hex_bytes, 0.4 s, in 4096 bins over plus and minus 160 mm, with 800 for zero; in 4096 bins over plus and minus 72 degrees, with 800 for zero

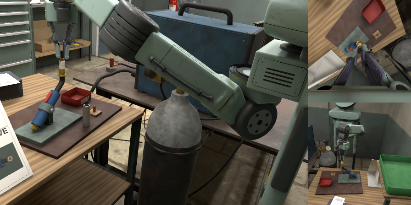R -255 251 831, -1 100 0, 91 1 41, 8. Camera 502, 5 42 91, 99 -12 0

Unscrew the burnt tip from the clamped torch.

82283C7FE7FB7FF28AF2F
